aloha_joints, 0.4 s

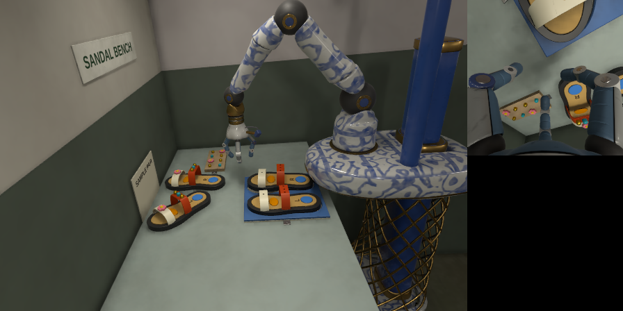R joints -4 34 -20 114 19 35 -58, 468 -88 97, -1 0 -100, 87 50 -1, 65, tips 0 -49 147, 31 18 138, -33 19 140. Torso joints 571. Base. Camera 403 989 638, 7 -89 -44, -100 -4 -9
[-0.075, 0.586, -0.348, 1.997, 0.329, 0.619, -1.009, 0.46, 0.000, -0.049, 0.147, 0.031, 0.018, 0.138, -0.033, 0.019, 0.140, 0.571, 0.000, 0.000, 0.000]

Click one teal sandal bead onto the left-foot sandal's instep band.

[0.003, 0.677, -0.334, 1.853, 0.333, 0.669, -1.050, 0.24, 0.000, -0.029, 0.133, 0.020, 0.012, 0.133, -0.019, 0.010, 0.133, 0.571, 0.000, 0.000, 0.000]
